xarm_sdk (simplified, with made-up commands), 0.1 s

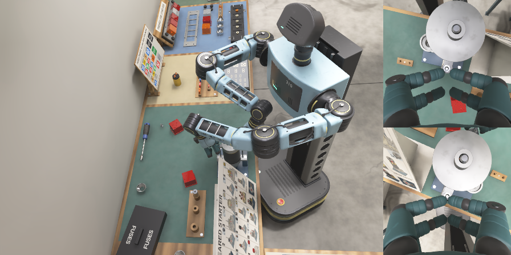R 324 38 954, 31 -3 -95, -11 -99 0, 1, tips 19 -8 109, 19 9 110, -19 8 109, -19 -8 109. L 450 -20 954, -30 9 -95, 30 95 0, 7, tips 19 11 109, 19 -11 109, -19 -11 109, -19 11 109. Base. Camera 696 677 2124, -14 -59 -80, -89 42 -16
right.set_servo_cartesian([324.0, 38.4, 954.0, 180.0, -18.1, -6.2])
right.set_gripper_position(6)
right.move_thumb(18.6, -7.9, 109.4)
right.move_index(18.6, 9.1, 109.6)
right.move_middle(-18.6, 8.3, 109.4)
right.move_ring(-18.6, -7.9, 109.4)
left.set_servo_cartesian([449.8, -19.6, 953.9, -179.7, -18.2, 162.2])
left.set_gripper_position(51)
left.move_thumb(18.6, 11.4, 108.7)
left.move_index(18.6, -11.5, 109.1)
left.move_middle(-18.6, -11.0, 109.2)
left.move_ring(-18.6, 11.4, 108.9)
base.move(0.0, 0.0, 0.0)

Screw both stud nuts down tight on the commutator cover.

right.set_servo_cartesian([325.0, 40.6, 954.1, 180.0, -18.1, -17.0])
right.set_gripper_position(0)
right.move_thumb(18.6, -6.2, 109.0)
right.move_index(18.6, 7.0, 108.1)
right.move_middle(-18.6, 5.7, 108.9)
right.move_ring(-18.6, -5.6, 108.9)
left.set_servo_cartesian([449.7, -20.7, 953.8, -179.8, -18.2, 162.2])
left.set_gripper_position(54)
left.move_thumb(18.6, 11.5, 108.8)
left.move_index(18.6, -11.9, 109.3)
left.move_middle(-18.6, -11.2, 109.4)
left.move_ring(-18.6, 11.9, 109.2)
base.move(0.1, 0.0, 0.0)
